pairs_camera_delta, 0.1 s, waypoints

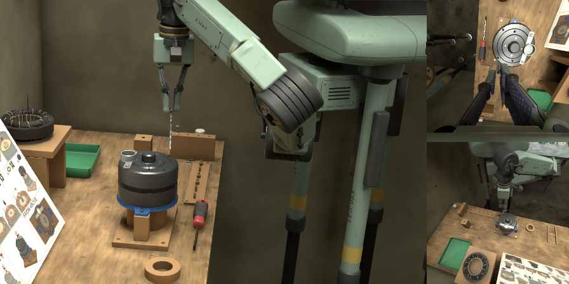R -91 -85 1546, -6 93 36, -99 -2 -12, 8. Base. Camera 768, 6 -93 -36

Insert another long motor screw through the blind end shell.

position x=-1 y=+9 z=+3 rotation rx=-0.2 ry=-0.5 rz=+0.2 grip=-8 | base forward=+0 left=+0 turn_left=+0.0
